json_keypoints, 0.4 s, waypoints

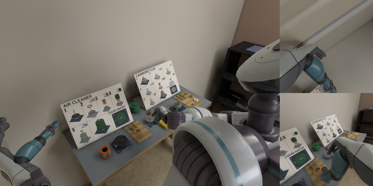R 538 120 167, 44 48 -76, 74 -67 0, 35, tips 23 20 140, 23 96 141, 8 55 93. L 274 625 562, 95 -31 6, -30 -95 -11, 119, tips 21 13 152, 30 -130 154, 6 -130 154. Base. Camera -160 453 914, 76 -29 -58, -36 -93 -1
{"right": {"points": [485.2, 63.0, 258.3, 517.2, 138.8, 166.7, 557.8, 101.7, 166.7], "thumb": [23.5, 20.1, 140.1], "index": [23.1, 96.2, 141.2], "middle": [8.4, 54.6, 92.8]}, "left": {"points": [159.5, 662.0, 555.6, 252.8, 559.4, 555.1, 294.4, 691.2, 569.8], "thumb": [21.4, 13.5, 151.9], "index": [29.9, -129.6, 153.6], "middle": [5.8, -130.1, 154.5]}, "base": [0.0, 0.0, 0.000]}

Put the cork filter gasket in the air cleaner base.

{"right": {"points": [520.4, 109.9, 138.2, 562.6, 180.2, 46.3, 597.5, 137.5, 46.2], "thumb": [23.5, 19.8, 140.1], "index": [23.2, 96.3, 141.2], "middle": [8.2, 54.5, 93.5]}, "left": {"points": [159.6, 662.1, 555.6, 252.8, 559.4, 555.1, 294.4, 691.3, 569.8]}, "base": [0.0, -0.2, 0.000]}
